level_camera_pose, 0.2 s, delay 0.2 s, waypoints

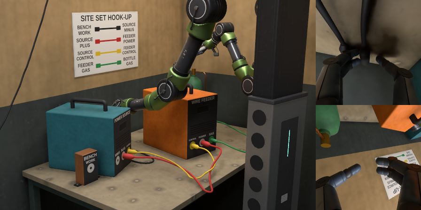R 187 276 2282, -80 59 12, -30 -22 -93, 31, tips 0 -24 129, 12 24 130, -12 24 130. L -293 690 1987, -34 86 39, -60 12 -79, 37, tips 0 26 145, 12 -29 147, -12 -26 147. Base. Camera 712, 0 24 97, 100 0 0
R547569820420559512470478407031t500500500i500500500m500500500 L427673747466586539440512421037t500500500i500500500m500500500 B500500500

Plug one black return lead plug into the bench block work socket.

R547569821420559512470478407030 L427673747466586537440511420035i500502500m500501500
